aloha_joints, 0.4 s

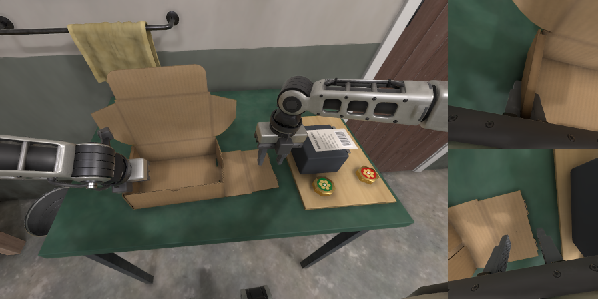R joints 76 46 -95 102 79 -74 59, 432 -185 42, 1 7 -100, -4 -100 -7, 45. L joints 91 43 -127 116 -137 55 -85, 442 183 18, 44 0 -90, 1 -100 0, 9. Torso joints 398. Base. Head -8 50. Camera 115 -12 486, 64 -9 -76, -14 -99 0
[1.596, 0.749, -2.216, 2.017, -2.396, 0.967, -1.483, 0.08, 1.325, 0.808, -1.652, 1.774, 1.383, -1.293, 1.031, 0.41, 0.398, 0.000, 0.000, 0.000, -0.141, 0.871]

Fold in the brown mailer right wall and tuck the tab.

[1.581, 0.754, -2.225, 2.008, -2.430, 0.961, -1.475, 0.05, 1.275, 0.775, -1.666, 1.715, 1.347, -1.248, 1.015, 0.41, 0.397, 0.000, 0.000, 0.000, -0.140, 0.871]
